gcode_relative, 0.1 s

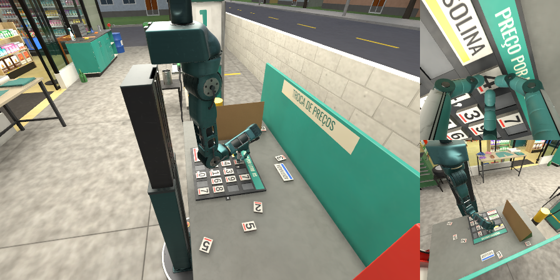R 292 176 33, 0 0 -100, 59 -81 0, 20, tips 0 -20 151, 15 9 150, -15 9 150. Base. Camera 21 -645 819, 10 79 -60, 99 -14 -2

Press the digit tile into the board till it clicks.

G91 G1 X0.1 Y0.1 Z-3.9
